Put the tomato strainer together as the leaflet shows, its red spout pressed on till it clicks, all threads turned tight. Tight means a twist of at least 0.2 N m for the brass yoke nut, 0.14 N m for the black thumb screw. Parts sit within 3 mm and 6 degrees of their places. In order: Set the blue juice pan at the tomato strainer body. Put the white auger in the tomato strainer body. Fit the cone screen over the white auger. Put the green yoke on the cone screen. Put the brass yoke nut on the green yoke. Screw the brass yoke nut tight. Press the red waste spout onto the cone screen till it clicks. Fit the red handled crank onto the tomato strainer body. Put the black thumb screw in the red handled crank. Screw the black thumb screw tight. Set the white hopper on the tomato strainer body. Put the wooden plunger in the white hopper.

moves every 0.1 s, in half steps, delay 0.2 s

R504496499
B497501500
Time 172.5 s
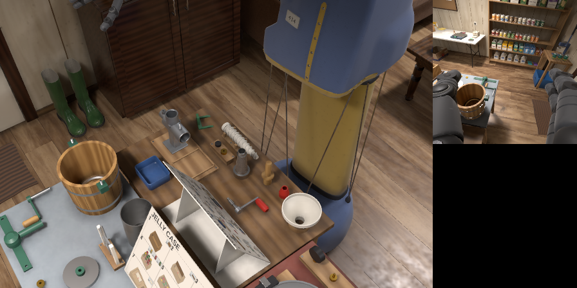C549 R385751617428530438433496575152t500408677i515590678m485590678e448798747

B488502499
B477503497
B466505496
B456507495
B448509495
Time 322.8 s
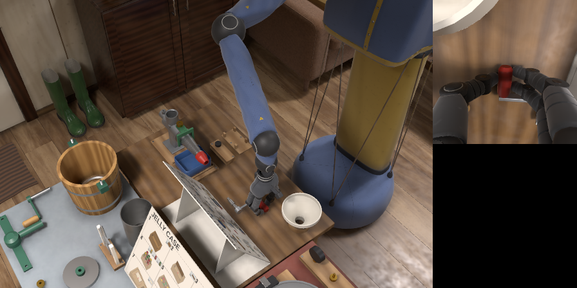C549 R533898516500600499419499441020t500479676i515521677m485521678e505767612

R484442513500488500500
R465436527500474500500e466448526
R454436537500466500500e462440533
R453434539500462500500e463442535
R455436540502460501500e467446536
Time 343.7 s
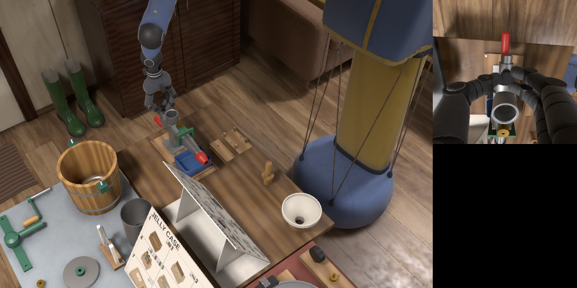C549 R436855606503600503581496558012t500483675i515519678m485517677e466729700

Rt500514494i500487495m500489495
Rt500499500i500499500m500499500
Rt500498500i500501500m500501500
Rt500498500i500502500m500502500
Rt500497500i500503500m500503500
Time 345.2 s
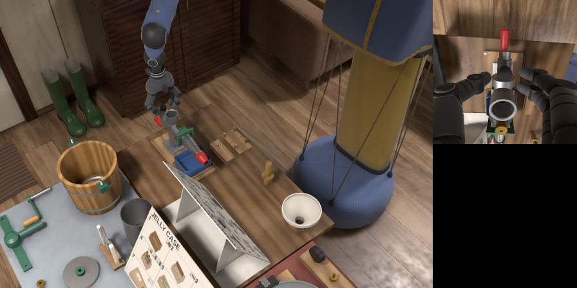C549 R439855604500600501581499558048t500464677i515535678m485534678e466729702

R533496512e500500519
R524496518e500496522
R496496517
R478496515
R475498524
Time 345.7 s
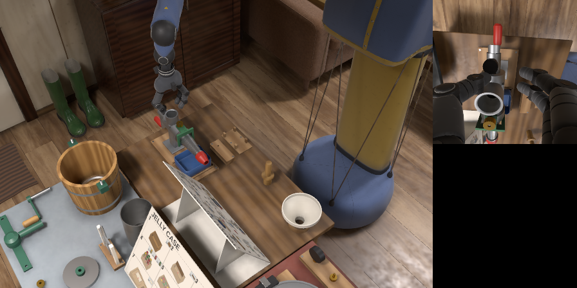C549 R444854606499600500581501559049t500463677i515535678m485535678e466729706

R481498533t500503499
R489498538
R490498522t500507498
R484496492t500508498
R496496462500500500500t500506499
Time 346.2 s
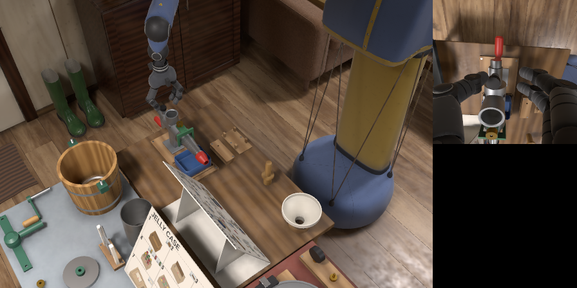C549 R438855613500600500581500558051t500462677i515535678m485535678e466729711

R525498447t500501500
R545498460t500498501
R545496493e500498500
R524496518
R497496519
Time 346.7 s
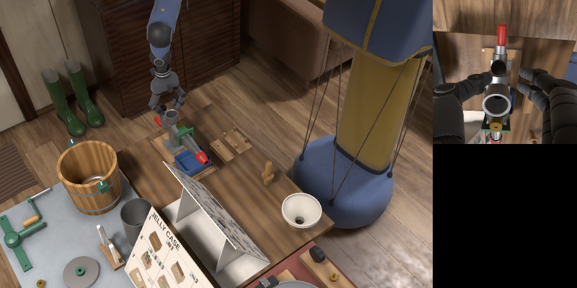C549 R444855605499600500581500558047t500465676i515535678m485535678e466729704

R480496516
R475498524
R479498532
R490498537t500505499
R492498523t500507499
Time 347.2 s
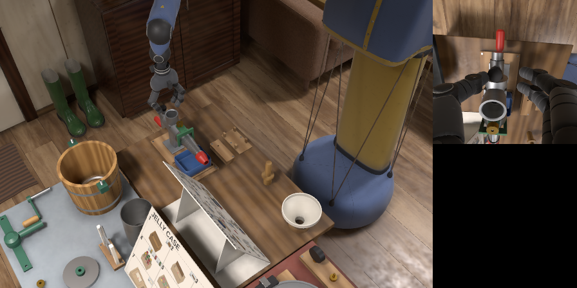C549 R440854610500600500581500559053t500459677i515535678m485535678e466729709

R484496495
R495496463t500507499
R524498444t500502499
R545498460t500499500e500502471
R547496495t500497500e500500500
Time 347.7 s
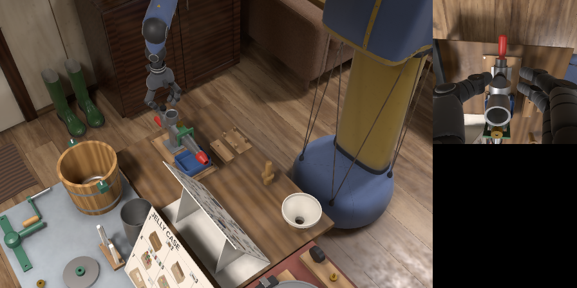C549 R439855606500600500581500558045t500467676i515535678m485535678e466730704

R525494516e500502519
R495496518e500504512
R477498516e499506504
R475498524t500501500e500506512
R481500533t500503500e500504522
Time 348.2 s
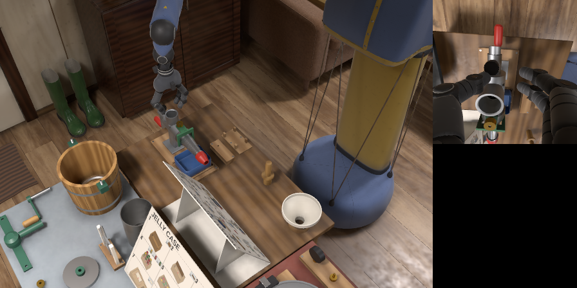C549 R443854607499600500581501559051t500462676i515535678m485535678e466729706

R490500537t500505500
R492498523t500506500
R484496495t500508499
R484496477
R492498483t500501499
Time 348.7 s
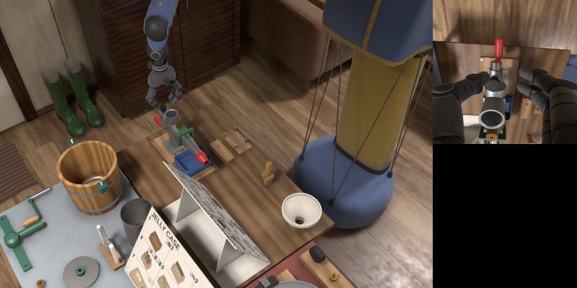C549 R437854612500600500581500558048t500464677i515535678m485535678e466729710

Rt500498500
hold
hold
hold
R524496475
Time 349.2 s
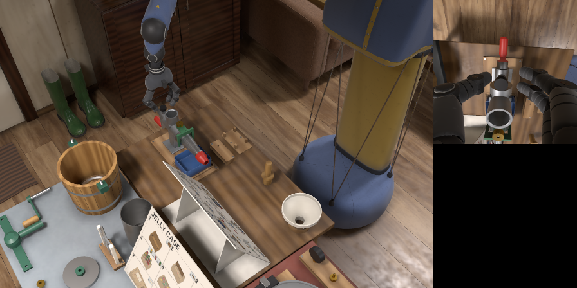C549 R436855610500600500581500558048t500465676i515535678m485535678e466729707

R546496456499500502500
R551498474
R539498506
R511496519498500499500
R485496516e500500507
